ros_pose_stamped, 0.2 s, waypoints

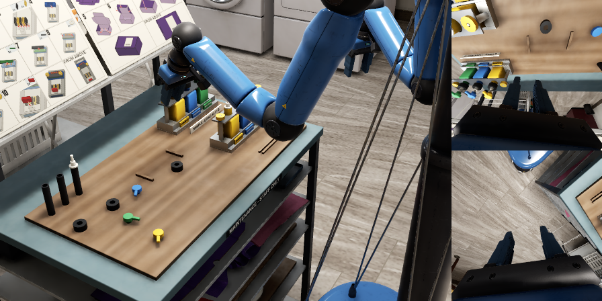R 300 -337 165, 14 -8 -99, 48 88 0, 53. L 593 200 210, 42 -9 -90, 20 98 0, 28. Base. Camera -419 1220 941, 53 -66 -54, -79 -61 -3
right_pose: {position: {x: 0.3002, y: -0.3368, z: 0.1652}, orientation: {x: 0.248, y: 0.966, z: -0.022, w: 0.077}}
right_gripper: {position: 0.0530}
left_pose: {position: {x: 0.5931, y: 0.1996, z: 0.2101}, orientation: {x: 0.096, y: 0.971, z: -0.023, w: 0.217}}
left_gripper: {position: 0.0277}
base: {forward: 0.0000, left: 0.0000, turn_left: 0.000}

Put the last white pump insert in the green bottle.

right_pose: {position: {x: 0.3004, y: -0.3357, z: 0.1657}, orientation: {x: 0.244, y: 0.966, z: -0.024, w: 0.083}}
left_pose: {position: {x: 0.6274, y: 0.3022, z: 0.2001}, orientation: {x: 0.041, y: 0.975, z: -0.009, w: 0.219}}
base: {forward: -0.0001, left: 0.0003, turn_left: 0.000}
